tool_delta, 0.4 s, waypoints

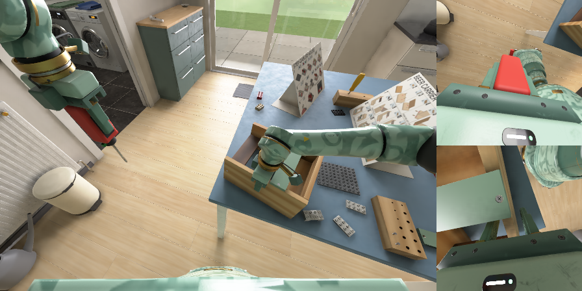R 149 521 269, 1 100 0, -57 0 -82, 45. L -273 255 272, 2 100 1, 96 -2 -26, 42. Base. Head 0 50. Camera 632, 0 77 64, 100 0 0

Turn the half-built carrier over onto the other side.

R500501510500500500500 L500500499500500500490 B500500500
